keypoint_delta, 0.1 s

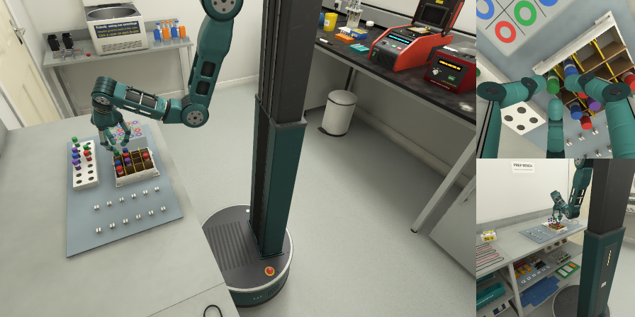R -436 606 781, 0 100 0, 74 -1 -67, 25, tips 0 -21 152, 18 10 152, -18 10 153. Base. Camera 705, 0 65 76, 100 0 0

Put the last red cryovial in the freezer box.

R446500496494500499506500500t500501500i501501500m501500500 B500500500
